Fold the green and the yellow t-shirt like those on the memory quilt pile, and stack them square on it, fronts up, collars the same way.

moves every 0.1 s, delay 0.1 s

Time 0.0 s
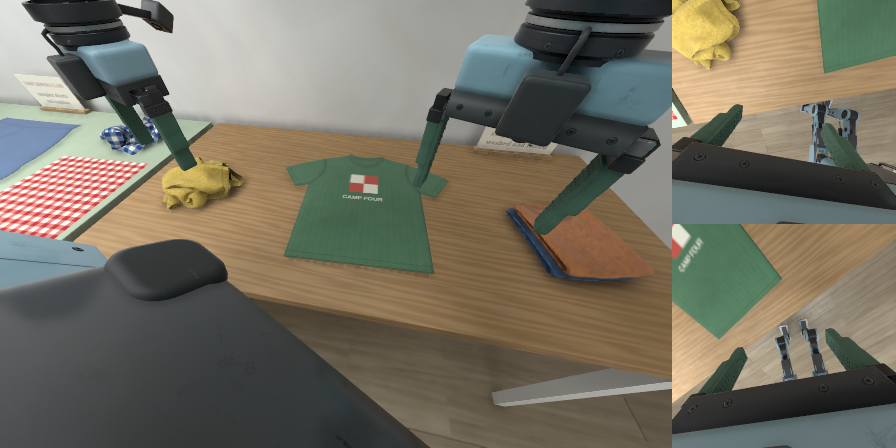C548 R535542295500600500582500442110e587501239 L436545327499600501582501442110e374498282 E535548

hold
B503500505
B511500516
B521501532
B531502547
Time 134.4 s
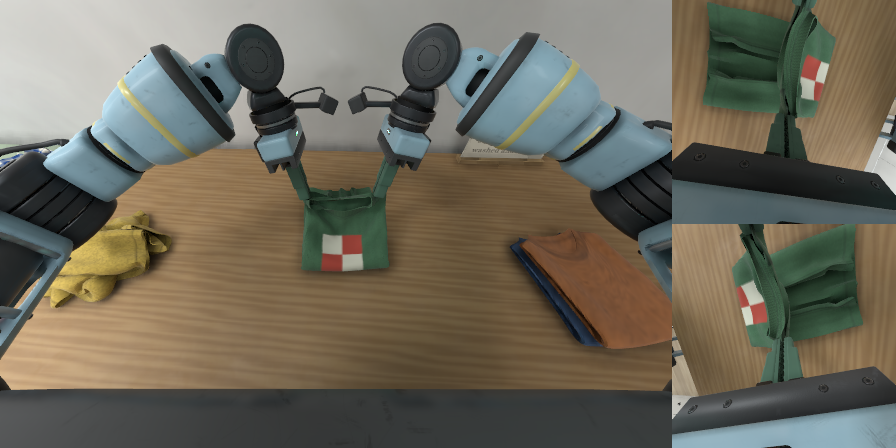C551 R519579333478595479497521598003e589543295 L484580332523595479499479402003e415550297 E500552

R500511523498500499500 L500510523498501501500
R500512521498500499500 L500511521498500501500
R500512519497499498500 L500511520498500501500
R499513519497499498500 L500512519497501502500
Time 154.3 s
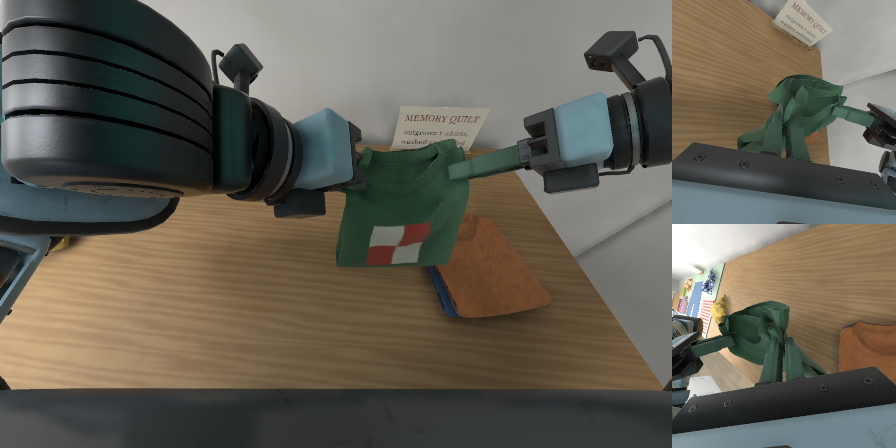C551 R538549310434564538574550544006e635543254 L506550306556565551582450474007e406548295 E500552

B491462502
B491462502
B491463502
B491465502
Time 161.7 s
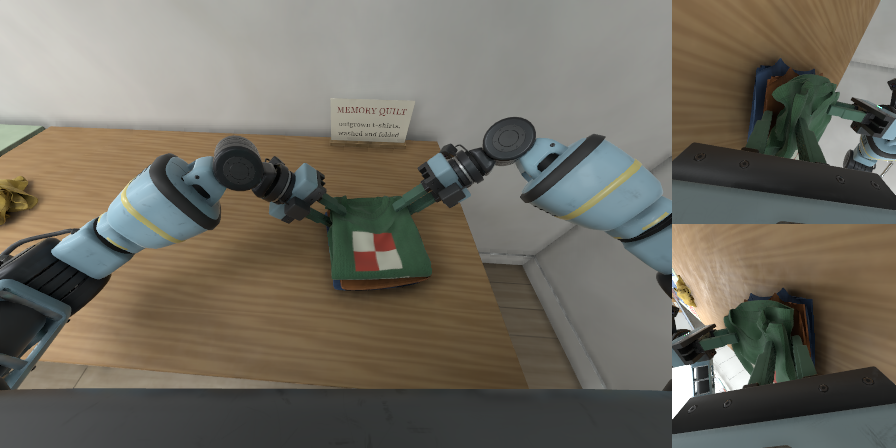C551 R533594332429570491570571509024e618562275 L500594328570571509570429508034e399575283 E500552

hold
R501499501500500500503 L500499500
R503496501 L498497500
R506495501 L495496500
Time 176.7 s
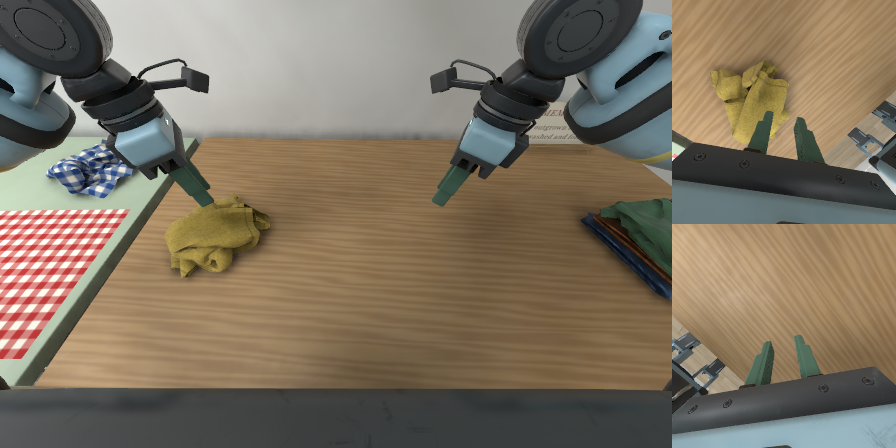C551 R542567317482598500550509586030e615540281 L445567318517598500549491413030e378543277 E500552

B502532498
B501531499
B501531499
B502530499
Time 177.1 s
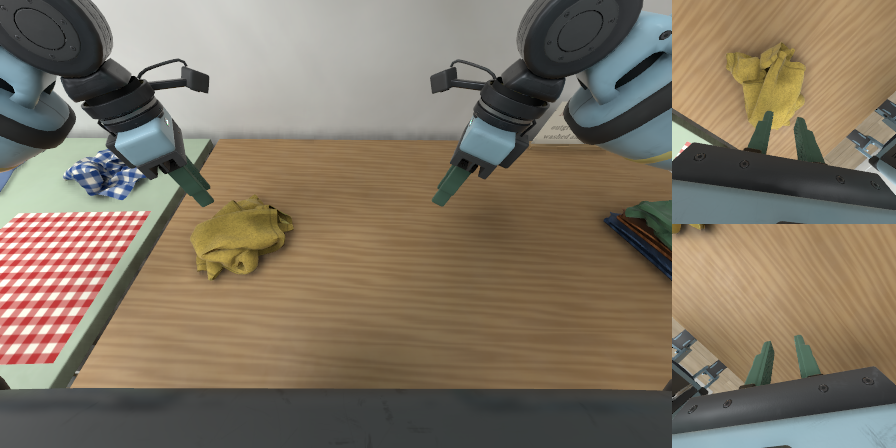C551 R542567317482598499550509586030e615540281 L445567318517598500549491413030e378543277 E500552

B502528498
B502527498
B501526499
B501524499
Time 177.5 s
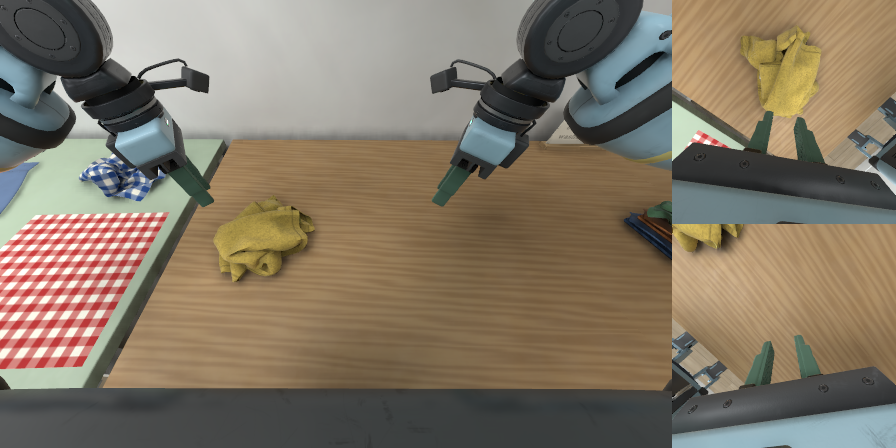C551 R542567317482598500550509586030e613540281 L445567318517598500549491413030e377543277 E500552

B501523499
B501522499
B501520499
B501518499
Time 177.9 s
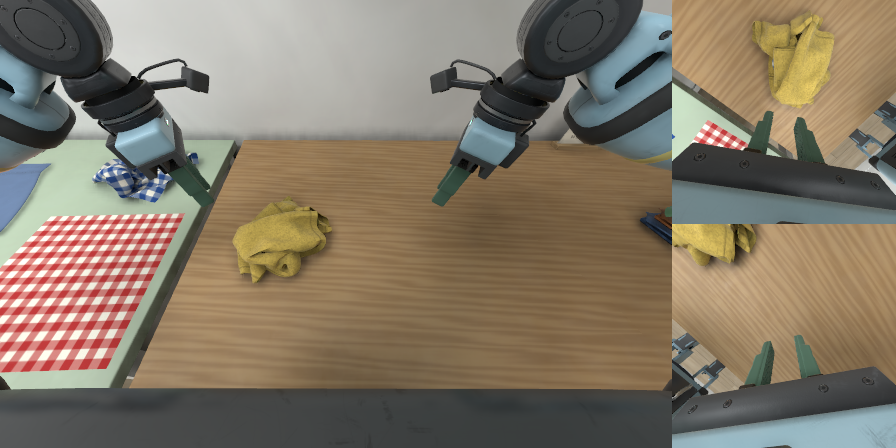C551 R542567317482598500550509586030e615540281 L445567318517598500549491413030e378543277 E500552

B501517499
B501515499
B501514499
B501512500
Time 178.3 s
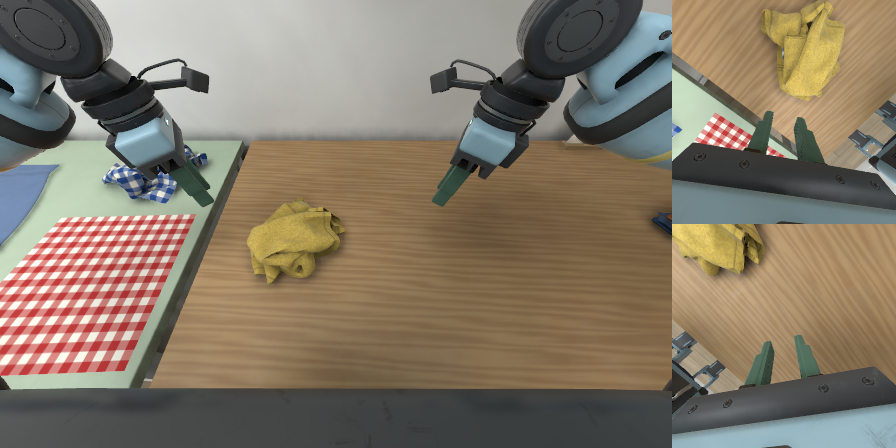C551 R542567317483598500550509586030e614540281 L445567318518598500549491413030e378543277 E500552

B501511500
B500509500
B500507499
B500505499
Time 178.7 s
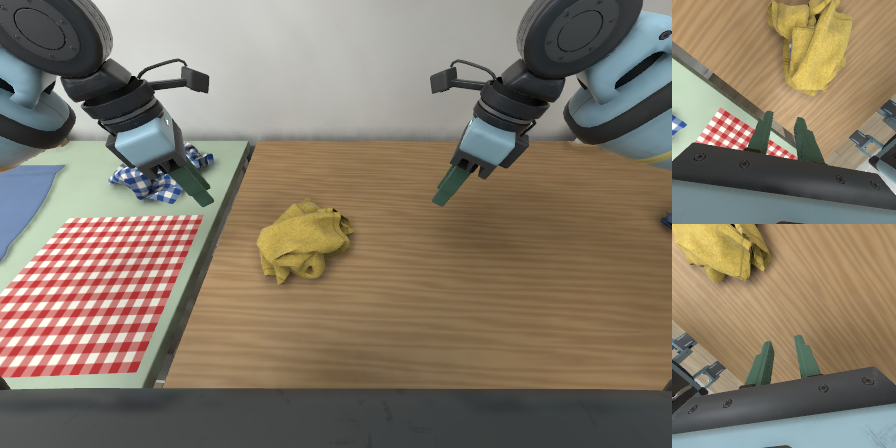C551 R542567317483598499550509586030e615540281 L445567318518598500549491413030e378543277 E500552

B500504500
hold
hold
hold
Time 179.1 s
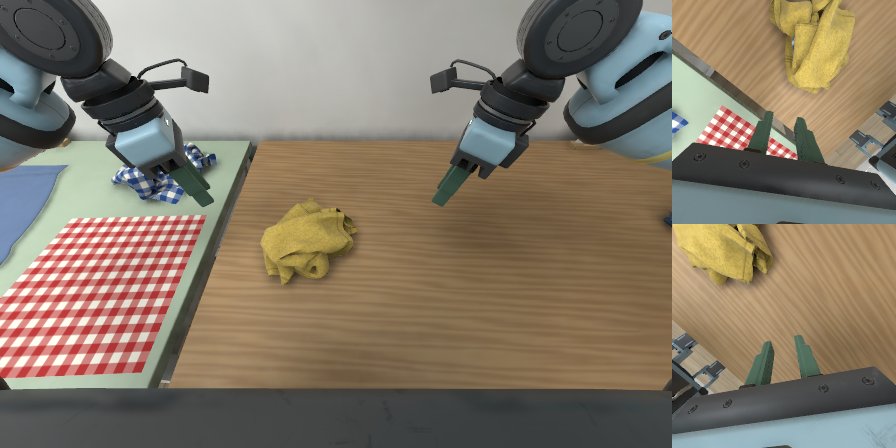C551 R542567317483598500550509586030e615540281 L445567318517598500549491413030e378543277 E500552

R499502501500499500500 L502501499500498500500
R496503502501498501500 L503504497501494500500
R492506503501497501500 L506507495502490500500
R490508504501495502503 L508509493502486499500
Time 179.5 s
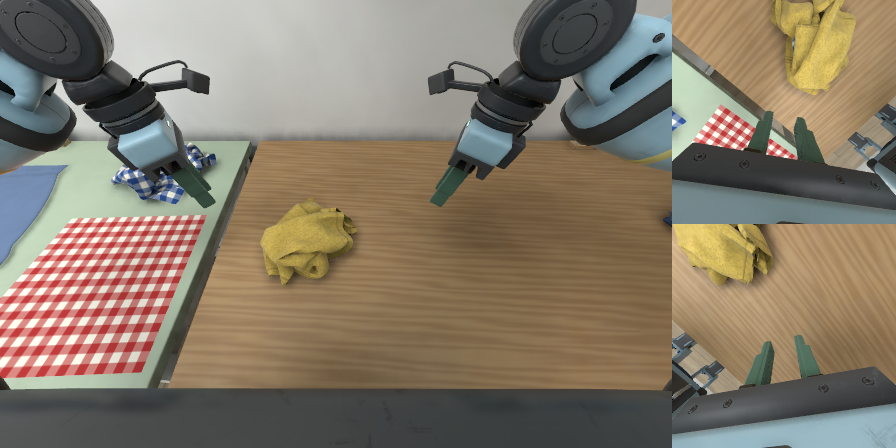C551 R541568318482598500548509587030e614541282 L446568317517598502554492416030e378544276 E500552

R488510505501494502500 L510510492502484499500
R488511505502494502503 L510510492502483500497
R488511505502494502500 L510510491503483500500
R488511505502494502500 L510511491503483499500
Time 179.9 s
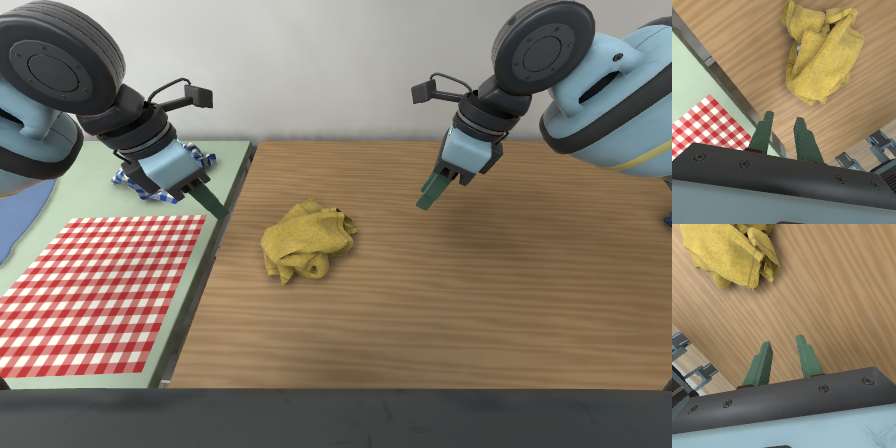C551 R537572320479598500541509591034e612543283 L450572314517598509570494429027e377545276 E500552

R487511505502494502500 L510511491503482499500
R487511505502494502500 L510511492502482499500
R488510505502494503503 L510510492502483499500
R488510505502494503500 L510510491503483500500
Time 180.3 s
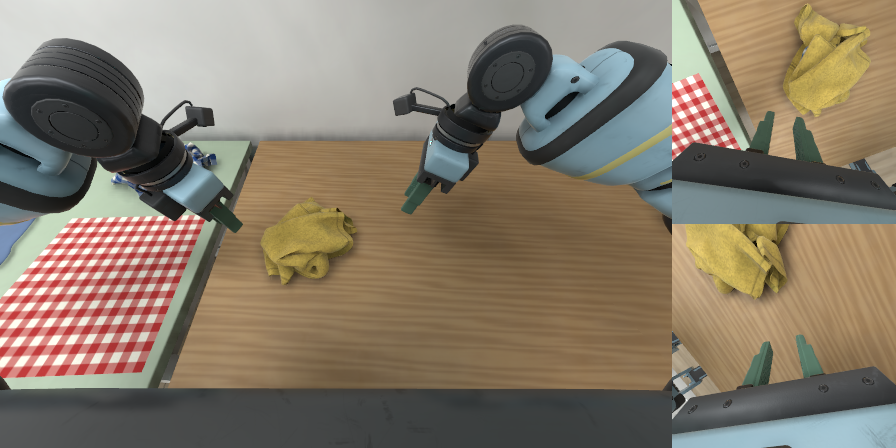C551 R530577322476597501531507595037e608547285 L455577310514597518588496453027e378548276 E500552

R488510505502494502500 L510510491503483500500
R488510505501494502500 L510511491502483499500e506502506
R488511505501494502500 L509511491502483499500
R487511505502494502503 L509510491503483500500
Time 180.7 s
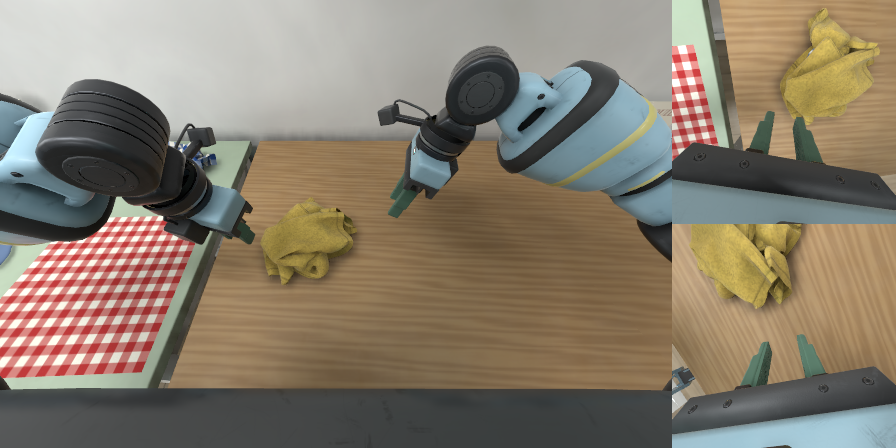C551 R525582324472596500522506597037e605550287 L459582306509596525597497477027e382549279 E500552

R487510505502494502500 L510510491503483500500
R488510505502494502500 L510510491503482499497e514500511
R488511505502494502500 L509511491502482499500e512493510
R488511505502494503500 L509510491502483499500e514490511
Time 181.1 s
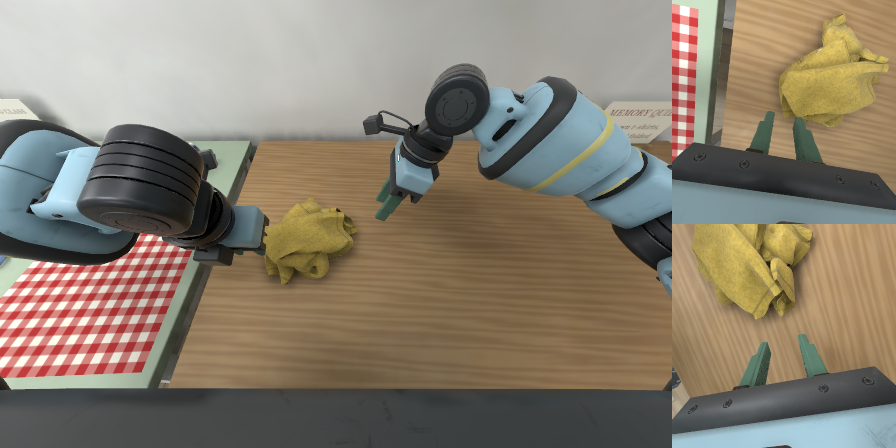C551 R520586326470595500513504599040e601553289 L463586302502595531600497503024e388549284 E500552

R488510505502495503500 L509509491503484499500e514489511
R489510504501495502503 L508509491503485500500e517490512
R492506503501496501500 L506507494501488500500e513491509
R495504502501497501500 L504505496500492500500e508493506
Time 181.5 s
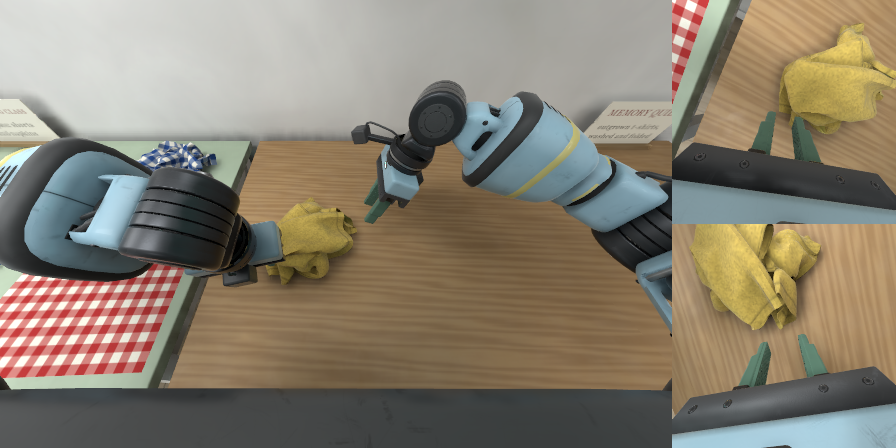C551 R515590328466594500505502600043e598555290 L467590298495594534596496526024e394545289 E500552

R497501502
hold
hold
hold
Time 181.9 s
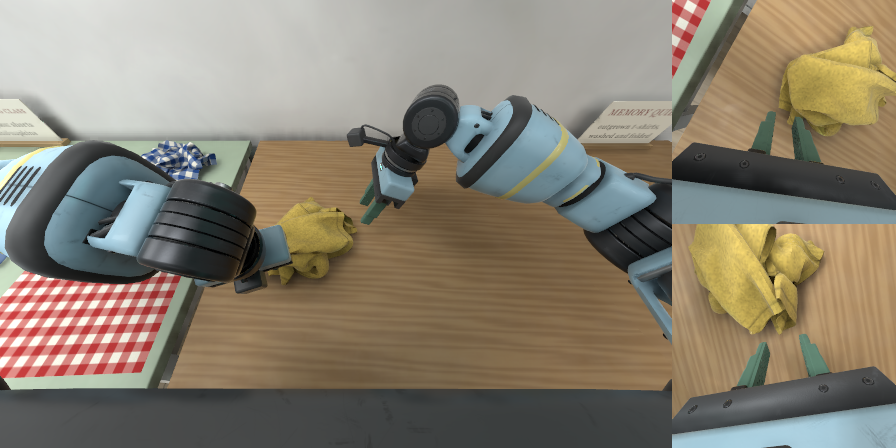C551 R514591329466594500503501600043e598556290 L468591297493594534595496531024e395544289 E500552

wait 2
R499502500 L500503501
R498506500500500500503 L499506502
R495511501 L498511504
R493515502e494503502 L498514505501500500497
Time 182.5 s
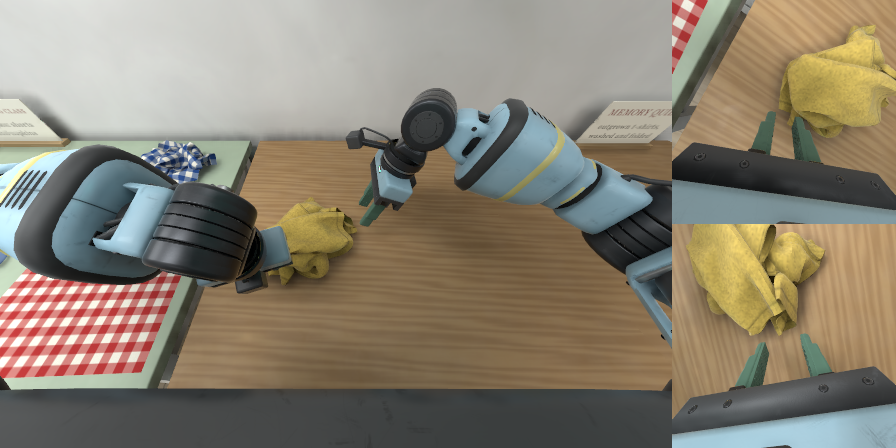C551 R513593329465594500503501600046e597557290 L467594298493594534595496531024e395545289 E500552

R491517502 L498517506
R491517502500500500504 L499517506500500499500
R492517501 L499517506
R493516502 L498515506
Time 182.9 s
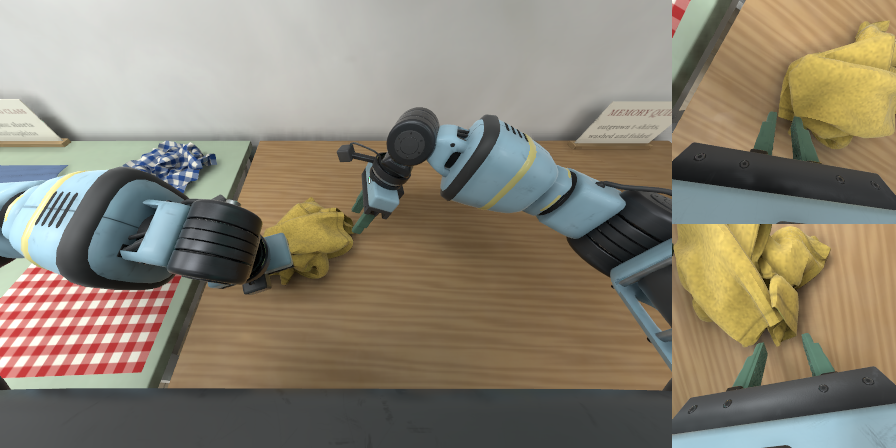C551 R509601330466594500503502600050e594560291 L467601301494594534595495531021e393550288 E500552

R494512502 L498512505
R496508501 L500508503
L500503501
R500501500
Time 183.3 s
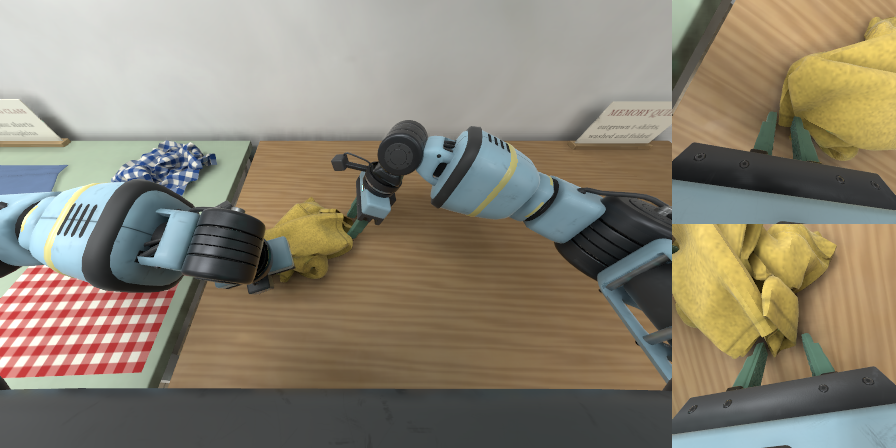C551 R507605330466594500503502600050e592562291 L466605302494594534595495531021e393552287 E500552

hold
L500500500
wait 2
R500501500 L500501500
R499502500 L500502501
R499503500 L500502501
R499503500 L500502501
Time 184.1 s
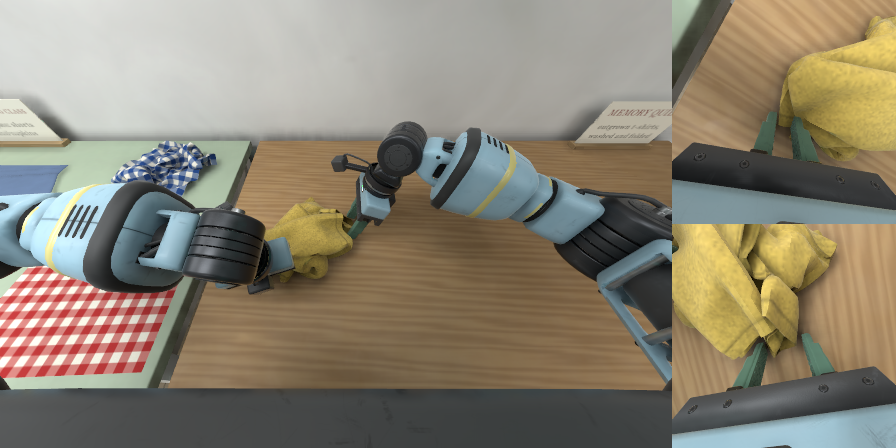C551 R507605330466594500503501600050e592562291 L466605303494594534595495531021e393552287 E500552

R499503500 L500502501
R499503500 L500502501
R499503500 L500502501
L499503501
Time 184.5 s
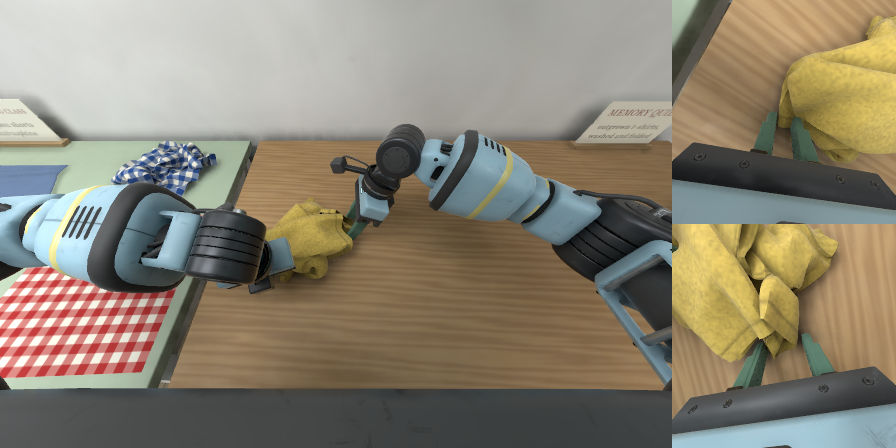C551 R507606331466594500503501600049e592562291 L466606303494594534595495531021e393553287 E500552

L499503501
hold
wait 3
R499503500499500500496
L500503501
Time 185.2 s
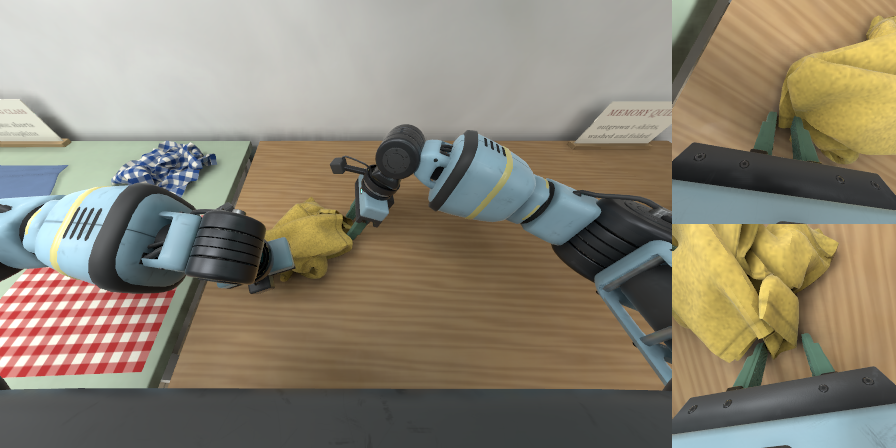C551 R507606331466594500503501600049e592562291 L466606303494594534595495530022e392553287 E500552

hold
hold
R498503499499500500495 L499503500500499500497
hold
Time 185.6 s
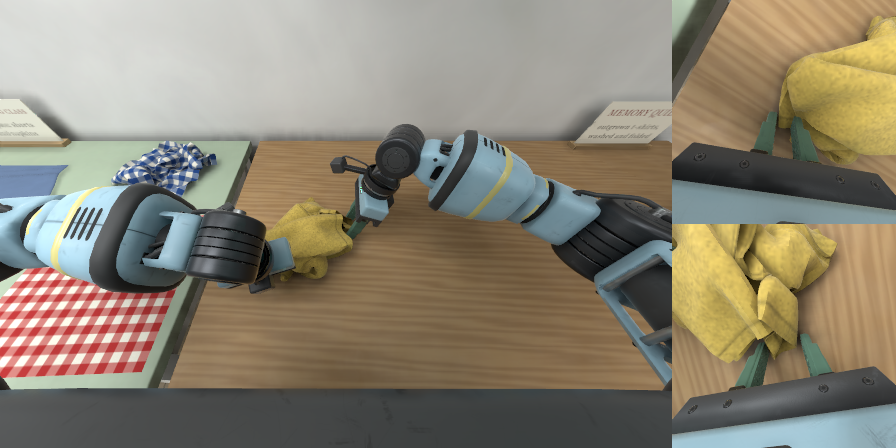C551 R507606331466594501504501600042e592562291 L466606303494594535595494531021e392553287 E500552

R499503498499500500494 L499502500
L499502500499500501497
hold
L499503500
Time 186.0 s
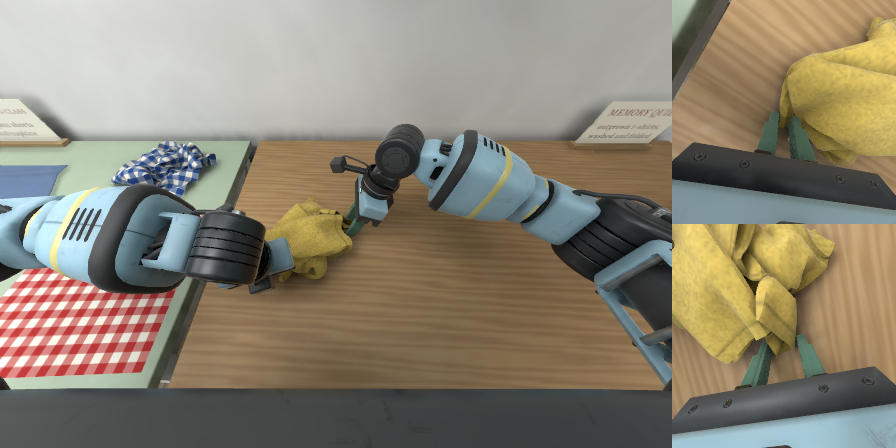C551 R507606331466594501504500600036e592562291 L466606303494594534595494531016e392553287 E500552

R499504497499499500490
R499504497499499500490
R499503498499500500497 L499503500500500501497
L499502500500500501509
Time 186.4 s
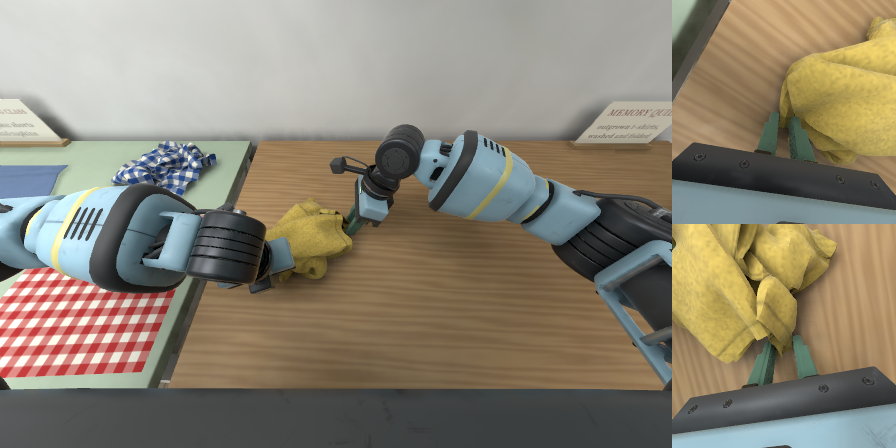C551 R507606331466594501504500600025e592562291 L466606303494594535595494531013e392553287 E500552

R499504499499500500494
L499503500
R499503498 L500503500499500500497
hold
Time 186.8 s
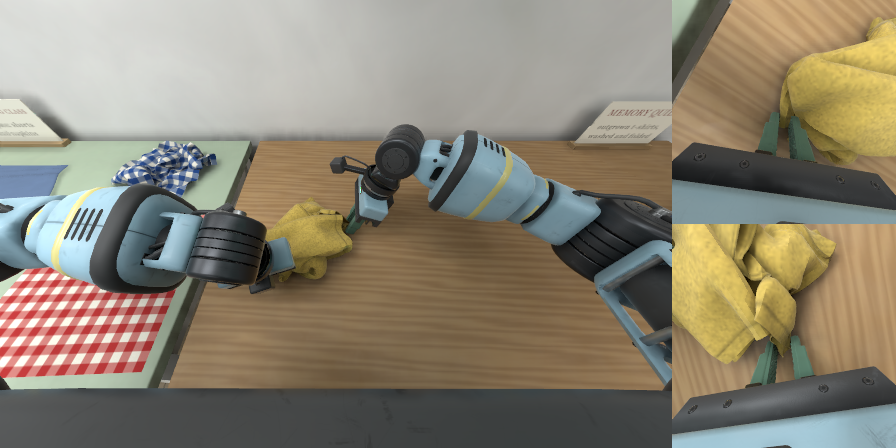C551 R507606331466594501504500600020e592562291 L466606303494593535595494531015e392553287 E500552

L499503500499500500493
hold
L499503499500500501509
hold
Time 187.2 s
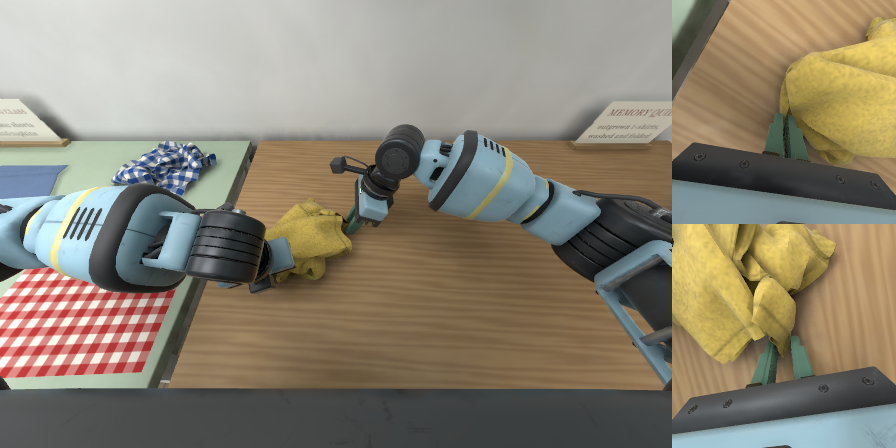C551 R507606331466594501504500600020e592562291 L466606303495594535595494531005e392553287 E500552

R499504498499499500495
L500503500499500500497
R499503499
L499503500
